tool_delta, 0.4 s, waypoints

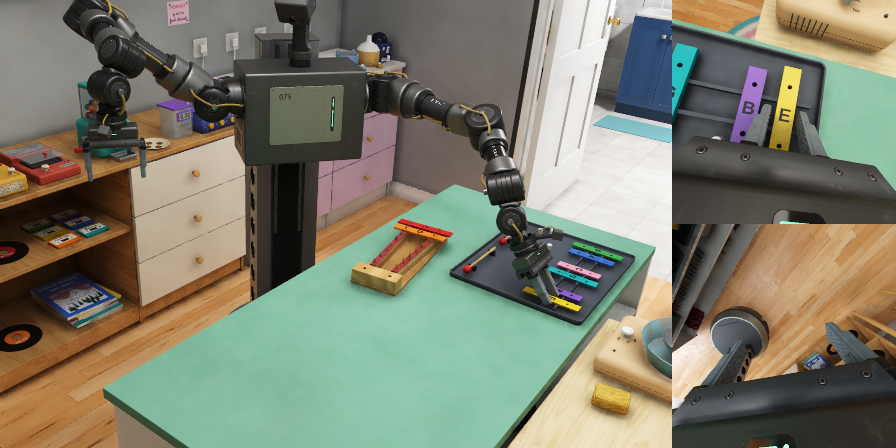R -492 662 1569, 0 100 0, -95 0 -30, 110. L 563 886 1462, 49 79 -37, -61 0 -79, 36. Base. Camera 1688, 2 44 90, 100 -5 0

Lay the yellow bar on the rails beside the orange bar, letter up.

R500500500 L500500500500500500464
